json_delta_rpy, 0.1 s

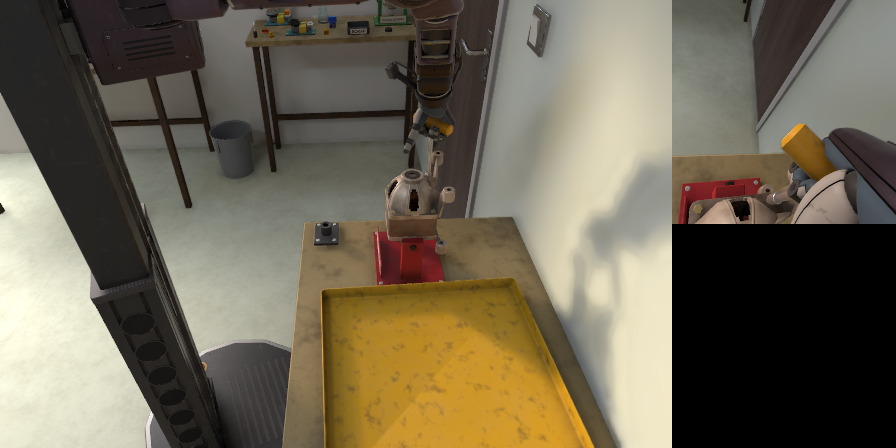R 502 -78 275, -37 -7 -93, 81 46 -36, 55, tips 11 -11 103, 18 35 55, 3 80 105, -7 30 52, -16 27 51. Base. Camera 53 -822 767, 26 74 -62, 93 -36 -4

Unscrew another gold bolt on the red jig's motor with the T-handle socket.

{"arm": {"position": {"x": 1.6, "y": 4.3, "z": -0.2}, "rotation": {"roll": 0.0, "pitch": 0.0, "yaw": -9.2}, "grip": 0.70}}
